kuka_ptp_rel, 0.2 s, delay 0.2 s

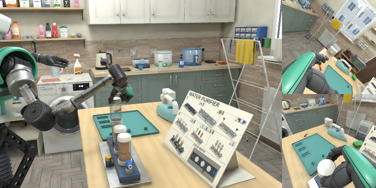R joints -24 51 69 91 99 -98 -7, 281 -559 256, 6 60 -80, 100 -10 1, 48, tips 16 15 124, 24 78 125, 6 78 125, -10 43 56, -22 41 51. L joints 29 39 -9 118 76 -58 67, 495 95 366, 1 -96 -27, -100 -4 8, 96, tips 15 12 123, 21 -106 124, 4 -106 125, -13 -107 122, -28 -104 102. Torso joints 335. Base. Camera -580 -1316 570, 79 56 -24, 58 -82 -2

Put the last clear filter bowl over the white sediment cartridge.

R: PTP_REL {A1 0.14, A2 -2.39, A3 -2.24, A4 -0.68, A5 -1.35, A6 1.80, A7 -3.08}
R: GRIP(33.4)
L: PTP_REL {A1 -0.06, A2 0.03, A3 0.06, A4 0.04, A5 0.05, A6 0.00, A7 -0.02}
